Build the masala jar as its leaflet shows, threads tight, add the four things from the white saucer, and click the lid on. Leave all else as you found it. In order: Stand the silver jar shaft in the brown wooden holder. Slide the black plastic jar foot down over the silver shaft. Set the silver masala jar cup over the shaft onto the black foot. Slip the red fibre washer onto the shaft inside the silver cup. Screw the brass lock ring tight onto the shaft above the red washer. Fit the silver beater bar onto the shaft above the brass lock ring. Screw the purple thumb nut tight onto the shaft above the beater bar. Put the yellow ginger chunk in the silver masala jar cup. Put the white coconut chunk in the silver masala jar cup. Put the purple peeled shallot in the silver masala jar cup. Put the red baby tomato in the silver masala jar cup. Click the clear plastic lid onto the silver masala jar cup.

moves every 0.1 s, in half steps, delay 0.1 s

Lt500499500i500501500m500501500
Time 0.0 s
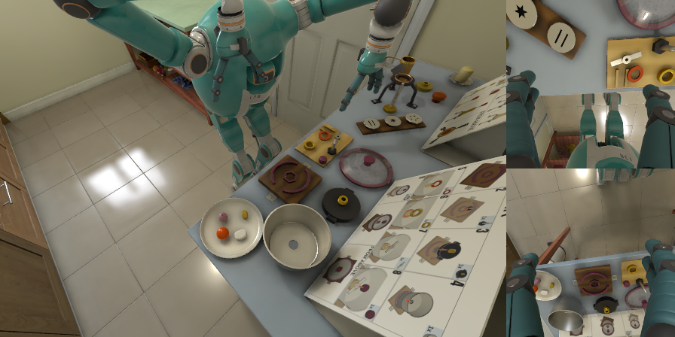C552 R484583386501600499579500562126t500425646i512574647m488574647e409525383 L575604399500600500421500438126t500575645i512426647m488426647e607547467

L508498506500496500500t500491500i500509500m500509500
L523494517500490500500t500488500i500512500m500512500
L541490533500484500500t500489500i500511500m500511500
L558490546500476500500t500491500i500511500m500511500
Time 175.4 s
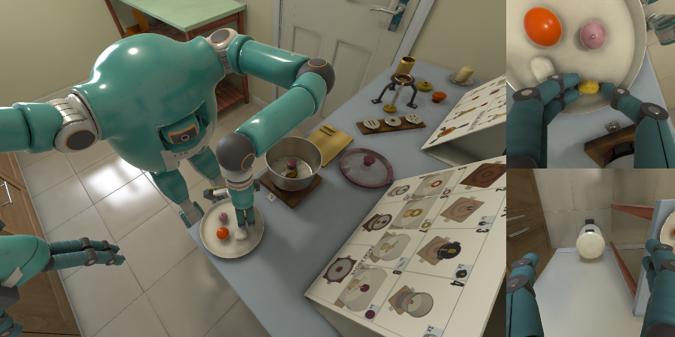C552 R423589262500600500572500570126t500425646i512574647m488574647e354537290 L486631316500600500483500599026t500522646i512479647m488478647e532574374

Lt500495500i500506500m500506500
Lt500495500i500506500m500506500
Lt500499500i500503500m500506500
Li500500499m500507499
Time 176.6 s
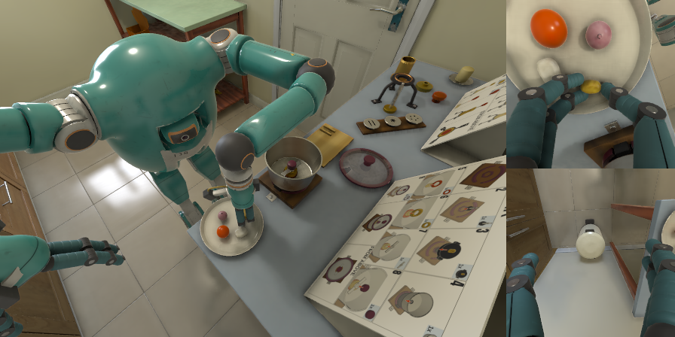C552 R423589262500600500572500570126t500425646i512574647m488574647e354537290 L486631315500600500482500598016t500521646i512484646m488490648e532574374

L500494500i500502500
L500482500500498502500
L502464500500492504500
L506448502498482506500e506470512
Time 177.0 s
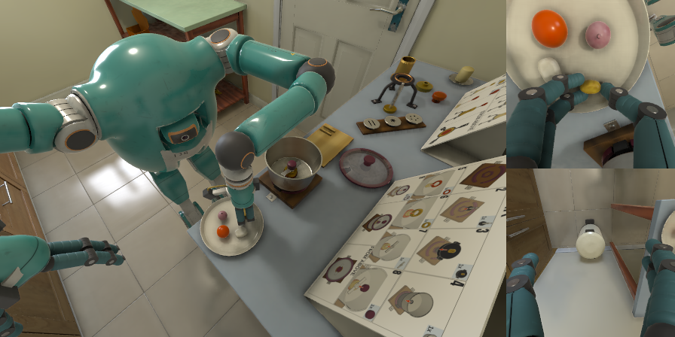C552 R423589262500600500572500570126t500425646i512574647m488574647e354537290 L486630316500600500482500598016t500520645i512484646m488490647e532573375

L516430509496464512500e521464531
L529420517495448518500e534468549
L541420525491440520500e544472568
L549424530489438520500e545472578
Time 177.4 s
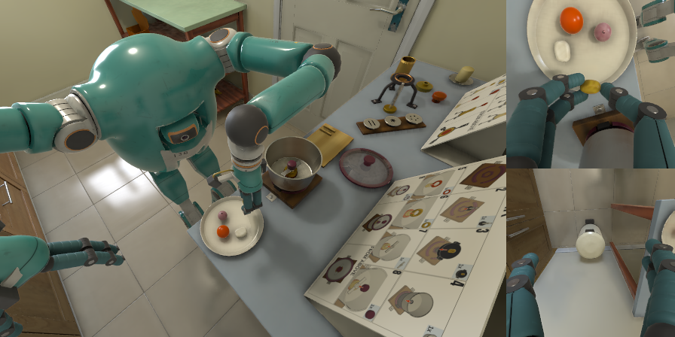C552 R423589262500600500572500570126t500425646i512574647m488574647e354537290 L488618317493600497463500593016t500520645i512485647m488490647e536567381

L555432534487438518500
L561440538485440517500
L568454544482440513500
L572468545482440511500
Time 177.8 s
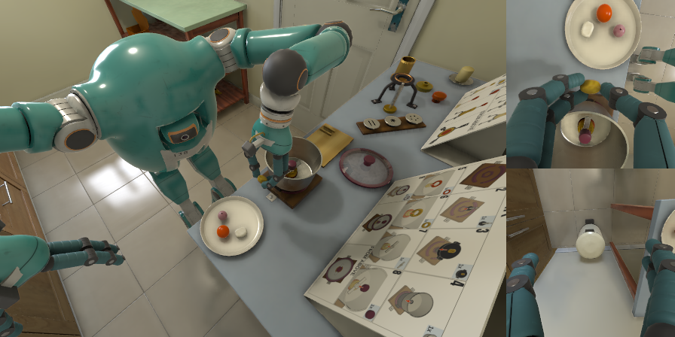C552 R423588262501600500572500570126t500425646i512574647m488574647e354537290 L499603323484597482426500567016t500520645i512485647m488490647e546562400

L570502544480440511500
L561536540480440507500
L541562529480442505500
L519570515482450503500e506518550
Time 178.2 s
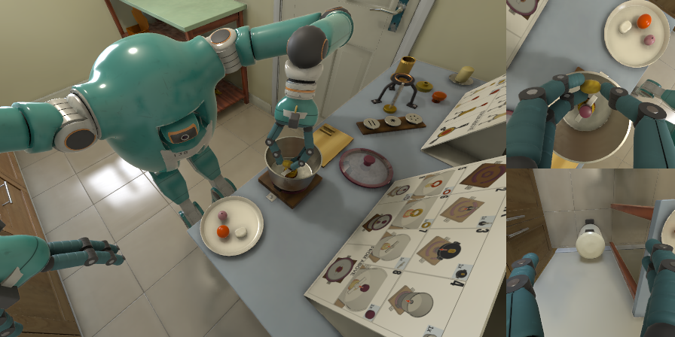C552 R423589262500600500572500570126t500425646i512574647m488574647e354537290 L515601333491591460403500522016t500520645i512485647m488490647e551563423

L504554506488468500500e503510522
L500530500494484500500
L500512500
hold
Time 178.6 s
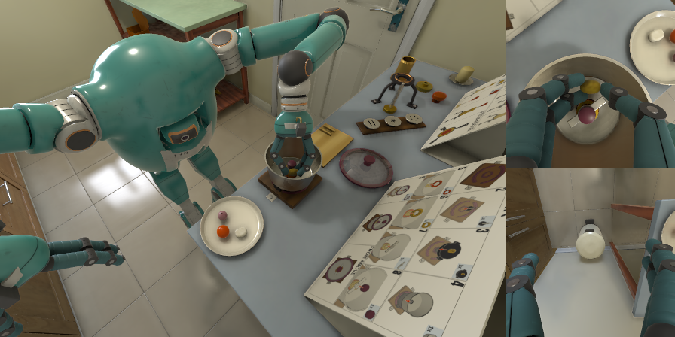C552 R423589262500600500572500570126t500425646i512574647m488574647e354537290 L518612335502587450400500497016t500520645i512485647m488490647e552566430

L500500500
hold
hold
L502502500504496500500
L502506500508492502500
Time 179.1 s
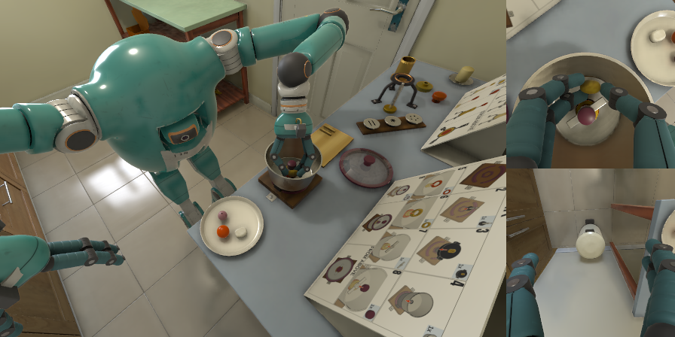C552 R423589262500600500572500570126t500425646i512574647m488574647e354537290 L518612335502587450400500496016t500520645i512485647m488490647e552566430

L502508498510490502500
L502510498510490500500
L502512500510490500500
L500512500
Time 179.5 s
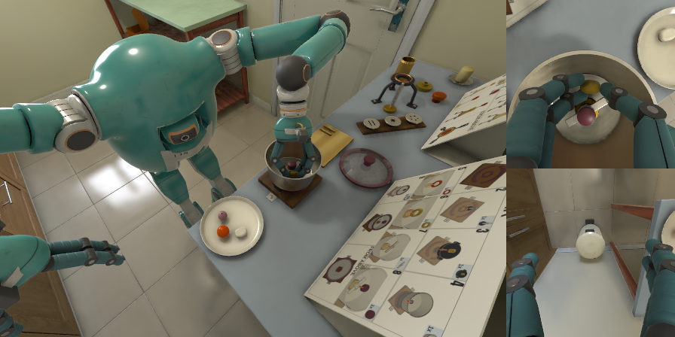C552 R423589262500600500572500570126t500425646i512574647m488574647e354537290 L518614335505590457401500489016t500520645i512485647m488490647e552566426

L500510500504496500500i500503499m500503499
L500512500
L500512500502498500500
L500512500
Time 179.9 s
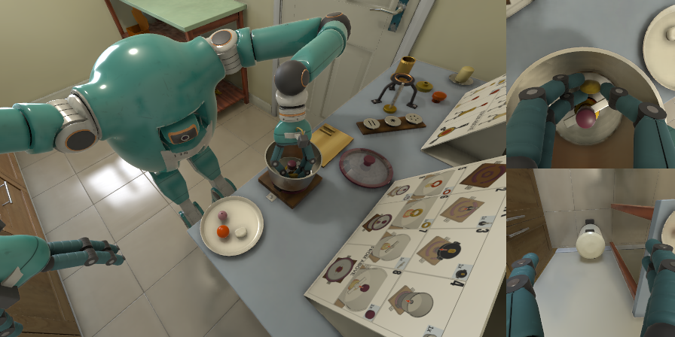C552 R423589262500600500572500570126t500425646i512574647m488574647e354537290 L518616335506591459401500486016t500520645i512485646m488490647e552566424

L500512500
L500512500
L500510500
L500510500
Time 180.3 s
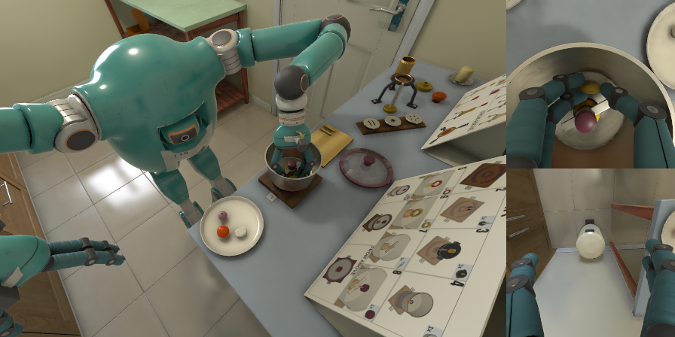C552 R423589262500600500572500570126t500425646i512574647m488574647e354537290 L518619335506591460401500486016t500520645i512485646m488489647e552568423

L500508500
hold
hold
Lt500496499
Lt500498500i500501500m500502500
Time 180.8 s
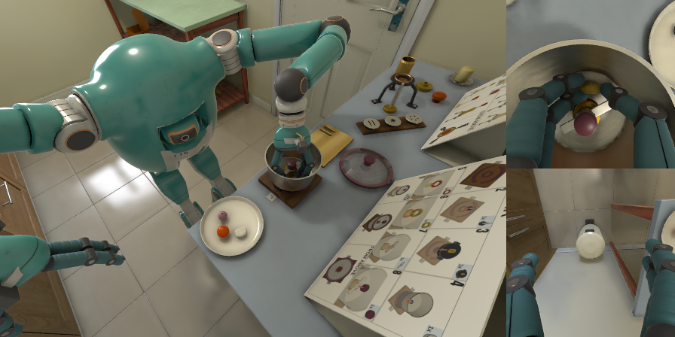C552 R423589262500600500572500570126t500425646i512574647m488574647e354537290 L518620335506591460401500486016t500520645i512485646m488489647e552568423

Lt500501500i500499500m500499500
Lt500502500i500498500m500498500
Lt500503500i500497500m500497500
L500498500t500504500i500496500m500496500
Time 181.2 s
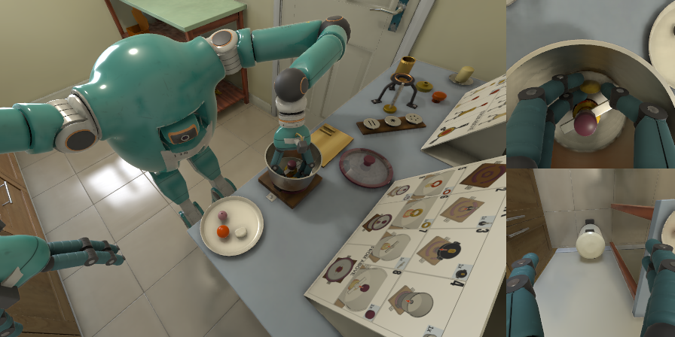C552 R423589262500600500572500570126t500425646i512574647m488574647e354537290 L518620335506591460401500486019t500522646i512484647m488488648e552568423

L500494500t500504500i500494500m500489499
L500482500t500501500i500494500m500487499
L500470500500498502500i500495500m500488499
L498452500502490502500m500492499
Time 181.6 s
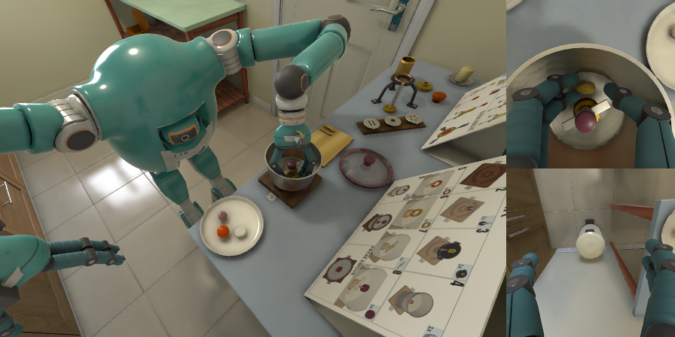C552 R423589262500600500572500570126t500425646i512574647m488574647e354537290 L518618335506591460401500486030t500525646i512478647m488478647e552568423

L498436498504480502500i500499500m500499500
L490424490510460502500i500501500m500503500
L481420481514442503500e475444423
L465432463514432507500e462444399
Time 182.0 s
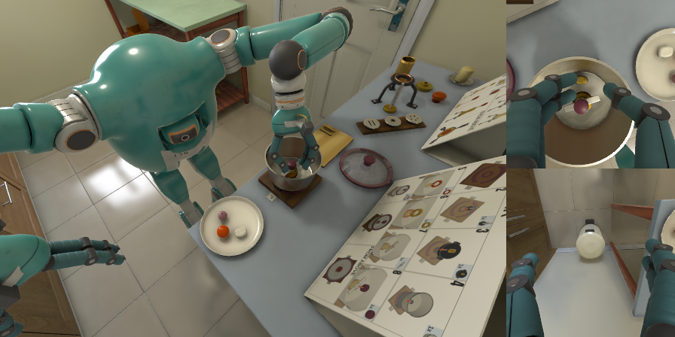C552 R423588262500600500572500570126t500425646i512574647m488574647e354537290 L518606334511593465405499470032t500524646i512476647m488474646e550561418

L450456450514430509500e452454388
L440488442512430510500
L438510438510430510500
L440532440508432512500
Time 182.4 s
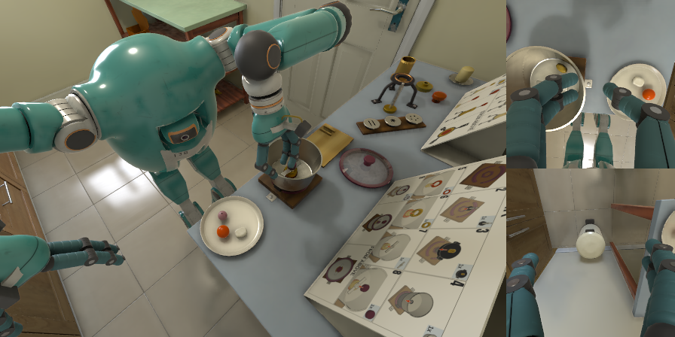C552 R423588262500600500572500570126t500425646i512574647m488574647e354537290 L508596325519597482432500427030t500524646i512477647m488477646e541552395

L444542444506432514500
L448548446505430516500
L450552448503430516500
L452558452501432516500
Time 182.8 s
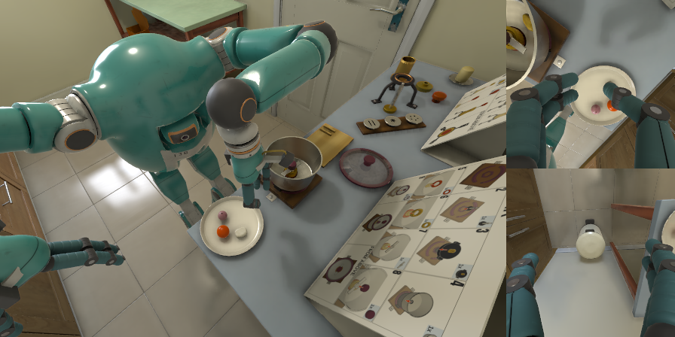C552 R423589262500600500572500570126t500425646i512574647m488574647e354537290 L495605312513599498483501401030t500524646i512477647m488477646e529554376

L454562454499432516500
L461560459497436514500
L467556467496442512500
L481544481496462508500
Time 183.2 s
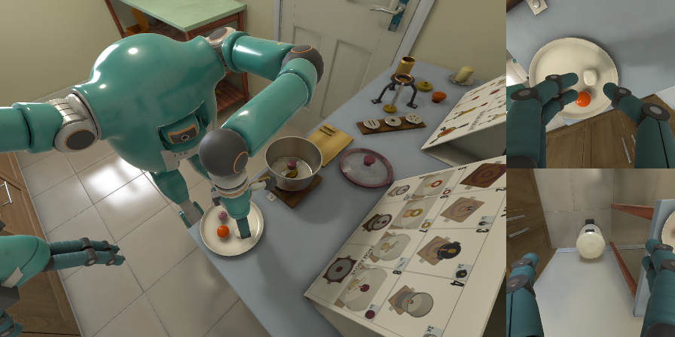C552 R423589262500600500572500570126t500425646i512574647m488574647e354537290 L485618302502600501531501405030t500524646i512477647m488477646e522562367

L492528492498482504500
L498514500
L500504500498498500500
hold
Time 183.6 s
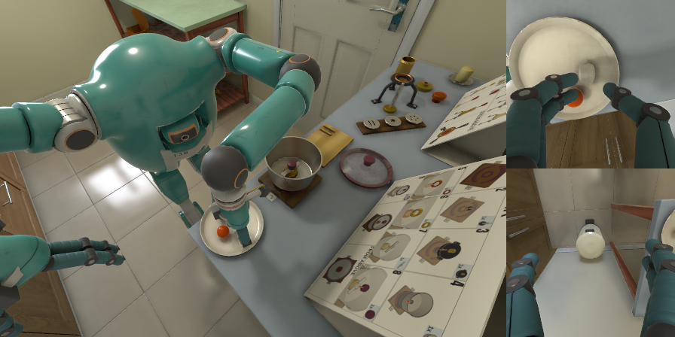C552 R423589262500600500572500570126t500425646i512574647m488574647e354537290 L483624301500600501543501410030t500524646i512477647m488477646e521566365

hold
L502504504
L502508506
L502514508
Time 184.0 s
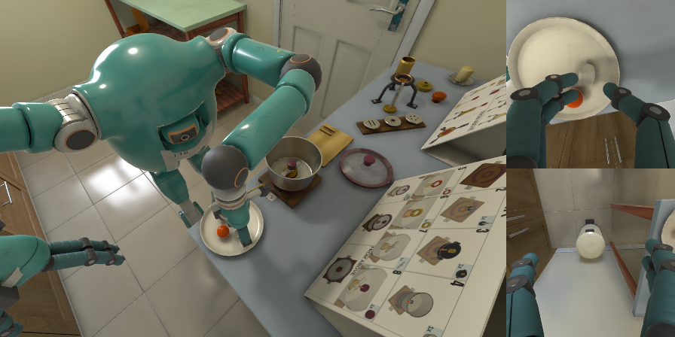C552 R423589262500600500572500570126t500425646i512574647m488574647e354537290 L483624301500600500544500410030t500524646i512477647m488477646e521566365

L502518508
L502520506
L502520504
L502518502
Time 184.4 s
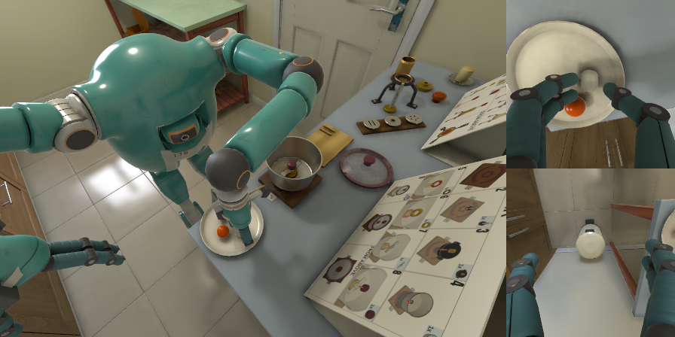C552 R423589262500600500572500570126t500425646i512574647m488574647e354537290 L484628302500600500544500410030t500524646i512477647m488477646e523568366

L500516500
L500514500
L500510500
hold
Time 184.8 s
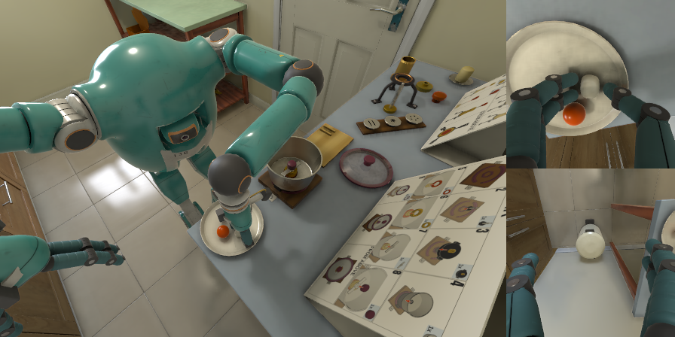C552 R423589262500600500572500570126t500425646i512574647m488574647e354537290 L484631303500600500544500410030t500524646i512477647m488477646e523570366

hold
Lt500495500i500504500m500504500
Lt500494500i500505500
Lt500494500i500505500m500504500
Lt500494500i500505500m500504500
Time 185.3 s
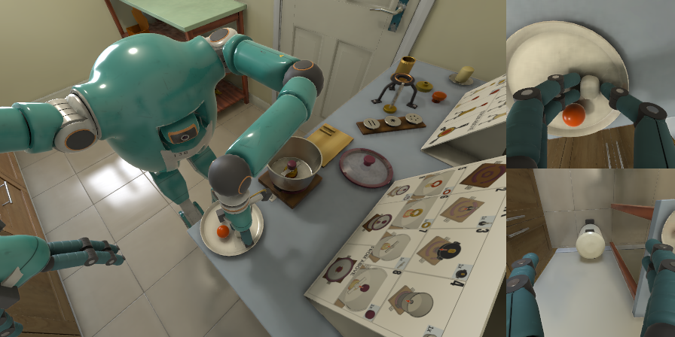C552 R423589262500600500572500570126t500425646i512574647m488574647e354537290 L484632302500600500544500410024t500521646i512479647m488479646e523570366

L500500500500498500500t500494500i500505500m500504500
Lt500499500i500501500m500505500
Lt500497498i500502499m500501499
L500502500t500496498i500503499m500502499
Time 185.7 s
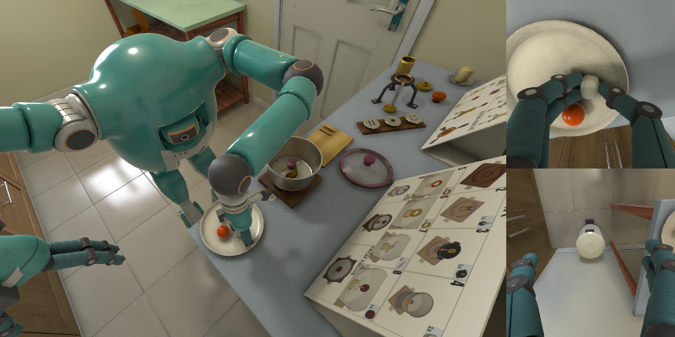C552 R423589262500600500572500570126t500425646i512574647m488574647e354537290 L484631302500600500544500410018t500518647i512482647m488482647e523570366

Lt500494498i500504499m500502499
hold
hold
L500492500
L500478500500498500500
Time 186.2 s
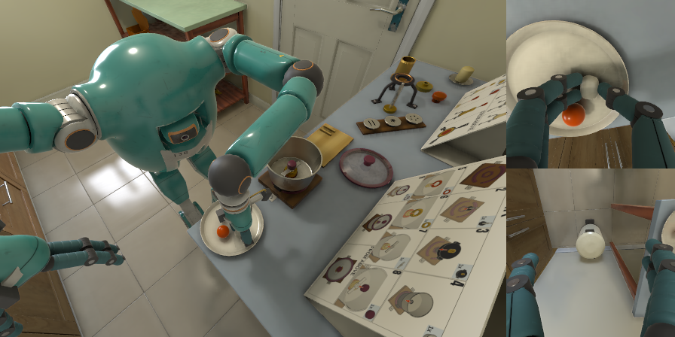C552 R423589262500600500572500570126t500425646i512574647m488574647e354537290 L484631303500600500544500410017t500517646i512482647m488482647e523570366

L500456502502492498500
L504434506504486494500e488452498
L515412519506476490500
L527402539510466488500
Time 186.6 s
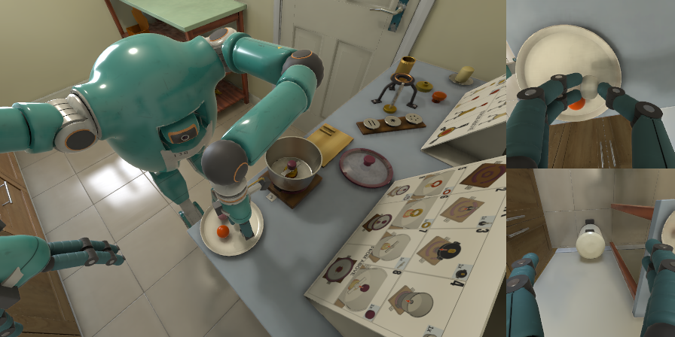C552 R423589262500600500572500570126t500425646i512574647m488574647e354537290 L485620303503600502551500414017t500517646i512482647m488482647e522565366

L542408559511462486500
L553422572513460486500
L561438582514460488500e528436559
L567454588514462490500e524424569
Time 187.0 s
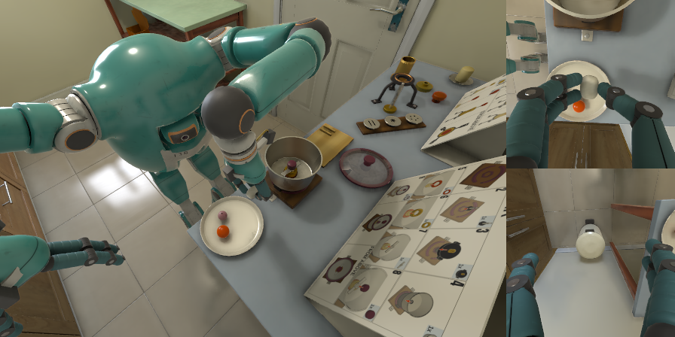C552 R423589262500600500572500570126t500425646i512574647m488574647e354537290 L495602317511599512573500432017t500517646i512482647m488482647e525552373

L569472592516462489500e529444573
L571488593516460491500e533464573
L571510593518460491500e533478571
L569528590518462493500e534496563
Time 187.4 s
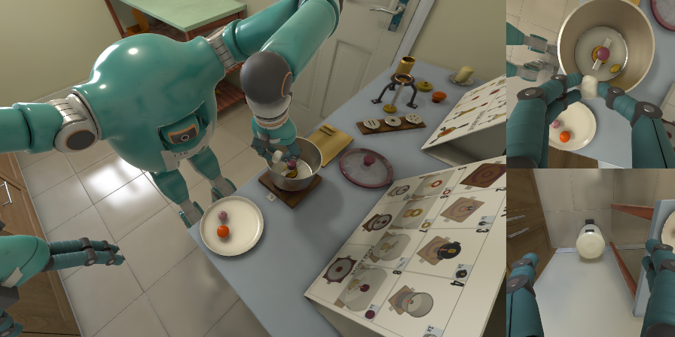C552 R423589262500600500572500570126t500425646i512574647m488574647e354537290 L508597335513596524588500453017t500517646i512482647m488482647e531540389

L555556570518464495500e533520541
L540570547514468495500e525528517
L521562523510480498500
L506538508506490498500
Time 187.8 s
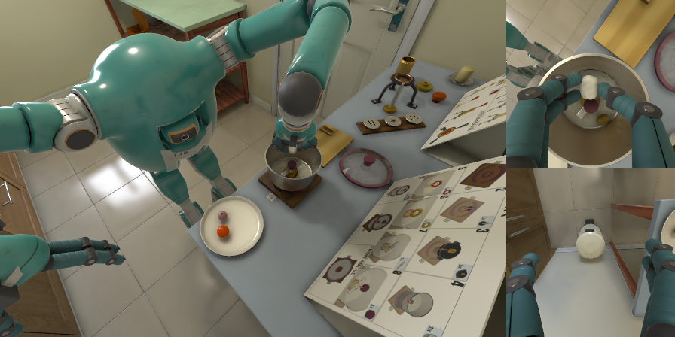C552 R423589262500600500572500570126t500425646i512574647m488574647e354537290 L520609351508592539598500480017t500517646i512482647m488482647e538542398

L500516502
hold
hold
hold
L500502498
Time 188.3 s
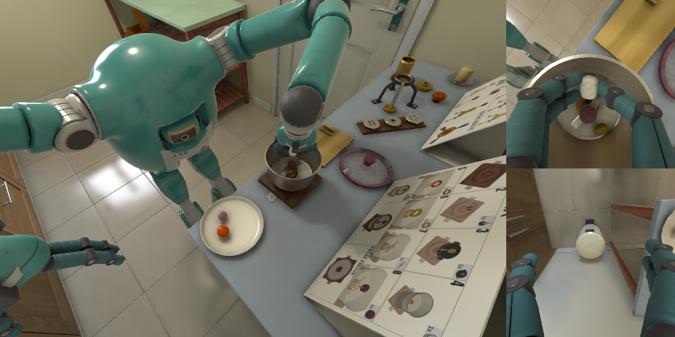C552 R423589262500600500572500570126t500425646i512574647m488574647e354537290 L520612352508591541598500482017t500517646i512482647m488482647e539544398

L502506498
L502510498
L502512498
L502512498500498500500
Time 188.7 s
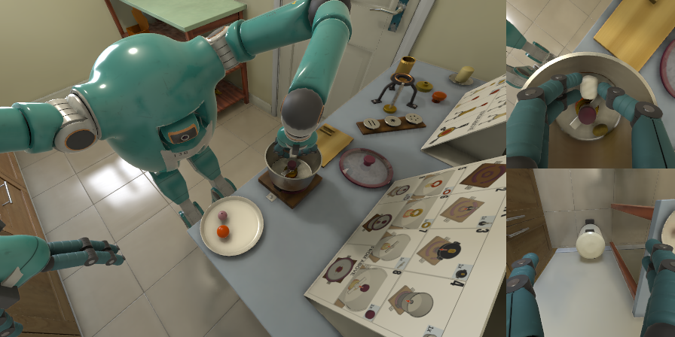C552 R423589262500600500572500570126t500425646i512574647m488574647e354537290 L521613352507591540598500482017t500516646i512482647m488482647e539545397

L502512500
L502512500
L500510500
L500510500
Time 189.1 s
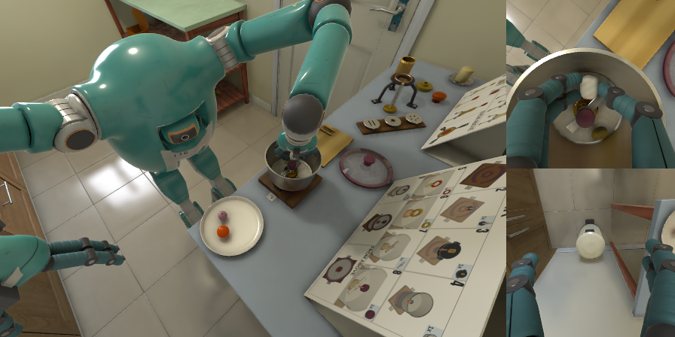C552 R423589262500600500572500570126t500425646i512574647m488574647e354537290 L521616351507591541599500483017t500517646i512482647m488482647e539546397

L500512500
L500512500
L500512500t500496499i500505498m500504499
L500512500
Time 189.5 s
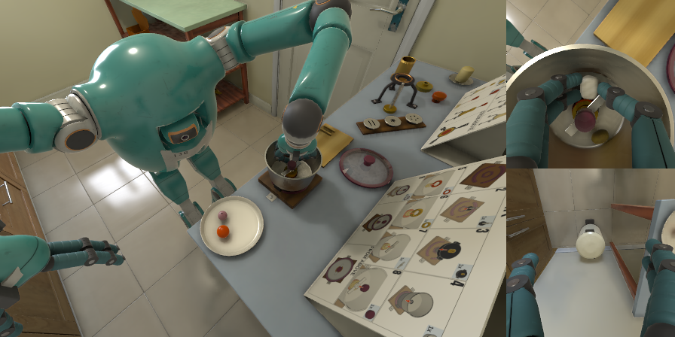C552 R423589262500600500572500570126t500425646i512574647m488574647e354537290 L521618351507591541599500483017t500517646i512482647m488482647e540547397

L500510500
L500506500
hold
hold
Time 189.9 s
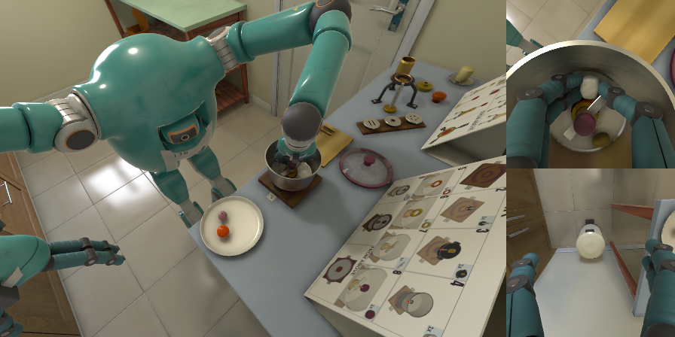C552 R423589262500600500572500570126t500425646i512574647m488574647e354537290 L521620351507591541599500483017t500517646i512483646m488482646e540548396

Li500503499m500502499
Lt500499500i500501500m500501500
Lt500501500i500499500m500499500
Lt500502500i500498500m500498500
Lt500503500i500497500m500496500
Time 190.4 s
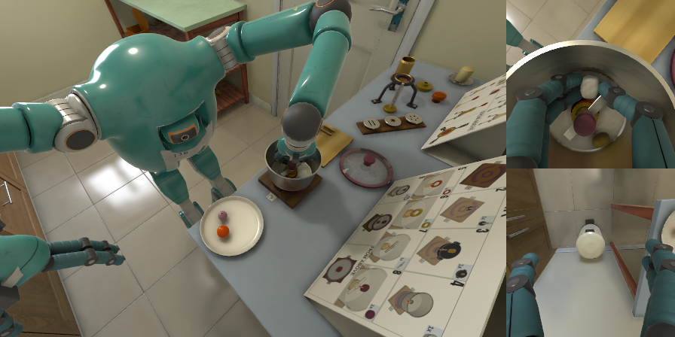C552 R423589262500600500572500570126t500425646i512574647m488574647e354537290 L521620351507591541599500483019t500518647i512482647m488482647e540548396

L500494500t500504500i500496500m500495500
L500482500t500506499i500496500
L500468500498500500500t500504499m500498500
L498450498496500502500
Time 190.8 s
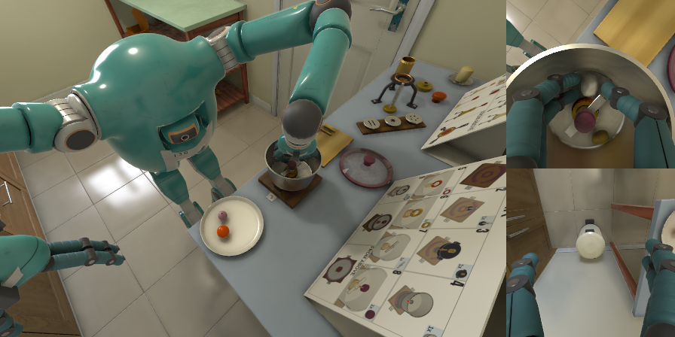C552 R423589262500600500572500570126t500425646i512574647m488574647e354537290 L521618351507591540599500483028t500523646i512478647m488477647e540548397

L492432496496500502500
L471422479490500502500
L445422460484500503500
L424444443484500503500e463466465
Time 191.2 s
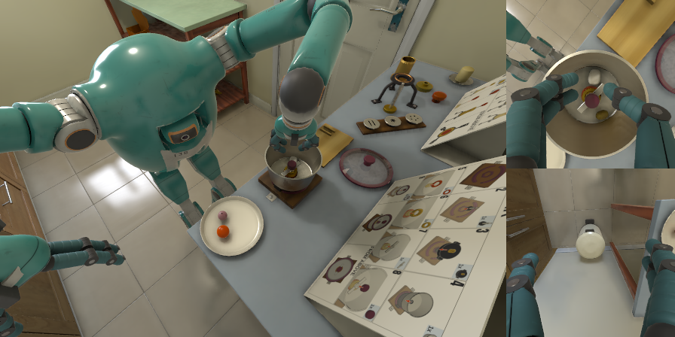C552 R423588262500600500572500570126t500425646i512574647m488574647e354537290 L517603348506594535599500483030t500524646i512477647m488477647e538542399

L412472435484500503500e456474452
L405494431482500503500
L405510429482502505500
L407524431482500505500
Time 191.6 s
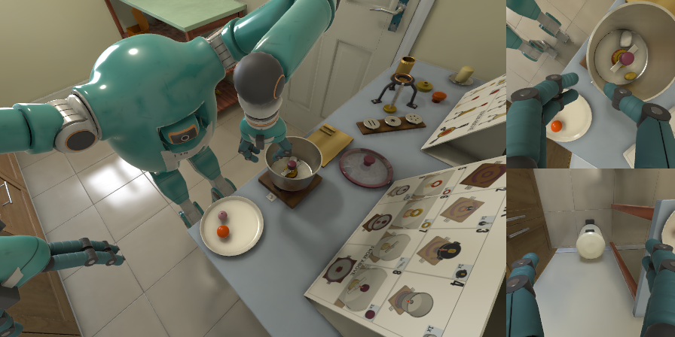C552 R423589262500600500572500570126t500425646i512574647m488574647e354537290 L498598334504597523599500483030t500524646i512477647m488477647e529536389

L412538435482500505500
L418552439480500505500
L424566443480500505500
L442578456482500503500
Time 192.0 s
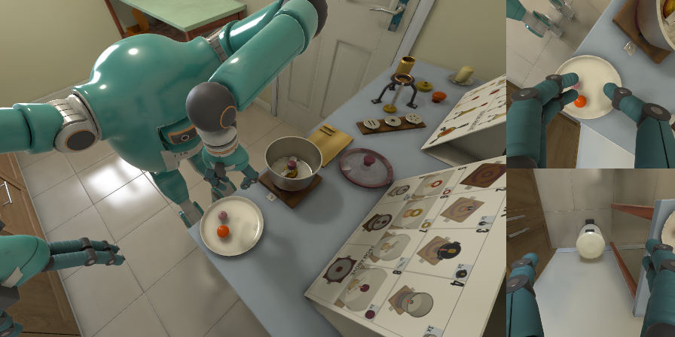C552 R423589262500600500572500570126t500425646i512574647m488574647e354537290 L481605321502599511598500482030t500524646i512477647m488477647e521539377

L461582471484500503500
L482564487490500502500
L494538496
L500516500
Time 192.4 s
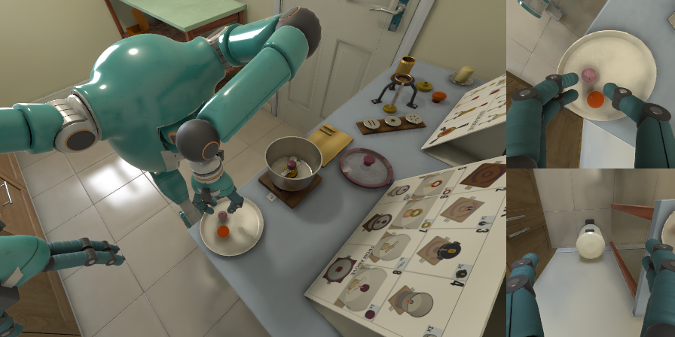C552 R423589262500600500572500570126t500425646i512574647m488574647e354537290 L472622314500600501598500483030t500524646i512477647m488477647e518546370

L500504500498500500500
hold
hold
hold
hold
